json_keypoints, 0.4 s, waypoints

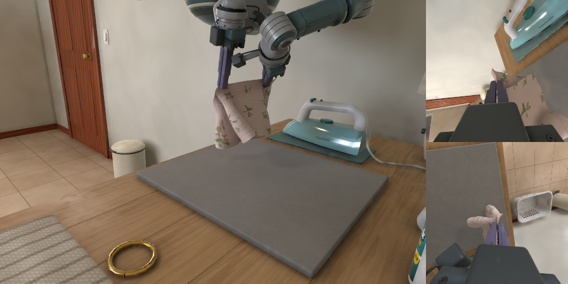R 211 -33 224, -27 -7 -96, -85 -46 27, 2. L 140 93 221, -84 12 -53, 54 30 -79, 2. Camera 922 -82 318, -94 4 -33, 3 100 2
{"right": {"points": [243.2, -24.8, 339.6, 219.9, -27.9, 221.4, 201.2, -38.0, 227.4]}, "left": {"points": [240.1, 78.4, 285.0, 145.8, 95.9, 212.1, 133.7, 89.4, 229.6]}}

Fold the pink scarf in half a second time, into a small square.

{"right": {"points": [243.1, -25.0, 338.8, 221.0, -27.8, 220.3, 199.6, -39.5, 227.3]}, "left": {"points": [239.7, 79.2, 284.6, 145.3, 96.9, 211.9, 133.3, 90.4, 229.2]}}
